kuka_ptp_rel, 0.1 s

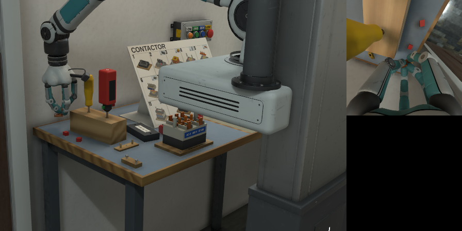R joints -6 67 60 -5 53 -49, 746 57 83, 1 -7 -100, 53 84 -5, 4, tips 0 -8 146, 22 -7 147, 7 9 145, -6 9 145, -21 -7 147. Torso joints 784. Base. Camera -513 912 548, 64 -71 -30, -73 -68 4

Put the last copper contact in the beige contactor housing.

PTP_REL {A1 -0.03, A2 0.09, A3 -0.14, A4 0.00, A5 0.06, A6 0.02}
GRIP(0.0)
